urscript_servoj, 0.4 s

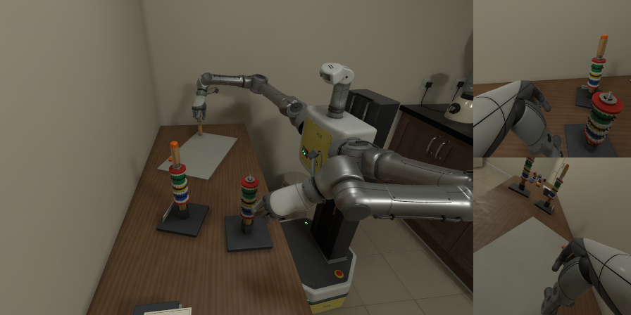R joints 60 94 -51 84 131 -76 -53, 572 -536 142, -3 3 -100, 51 86 1, 20, tips 16 26 123, 17 76 123, 7 47 80, -11 43 71. L joints 89 119 -84 118 -63 43 -148, 479 371 230, 8 -49 -87, -99 -16 0, 32, tips 14 -17 123, 16 -84 124, 7 -47 80, -11 -43 71. Torso joints 563. Base. Camera 691 834 710, -21 -83 -52, -97 23 2
servoj([1.0411, 1.6381, -0.8815, 1.4714, 2.2802, -1.3223, -0.9276]) # right
rq_move(207) # right
set_thumb([0.016, 0.026, 0.123]) # right
set_index([0.017, 0.076, 0.123]) # right
set_middle([0.007, 0.047, 0.080]) # right
set_ring([-0.011, 0.043, 0.071]) # right
servoj([1.5452, 2.0779, -1.4700, 2.0596, -1.1015, 0.7508, -2.5786]) # left
rq_move(177) # left
set_thumb([0.014, -0.017, 0.123]) # left
set_index([0.016, -0.084, 0.124]) # left
set_middle([0.007, -0.047, 0.080]) # left
set_ring([-0.011, -0.043, 0.071]) # left
set_torso([0.563])
set_base([0.000, 0.000, 0.0000])

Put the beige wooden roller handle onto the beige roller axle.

servoj([1.0170, 1.5756, -0.8787, 1.2480, 2.2581, -1.4048, -1.1254]) # right
rq_move(208) # right
set_thumb([0.015, 0.026, 0.123]) # right
set_ring([-0.011, 0.044, 0.071]) # right
servoj([1.5451, 2.0787, -1.4706, 2.0596, -1.1002, 0.7509, -2.5805]) # left
rq_move(178) # left
set_middle([0.007, -0.047, 0.079]) # left
set_base([0.000, 0.000, -0.0001])
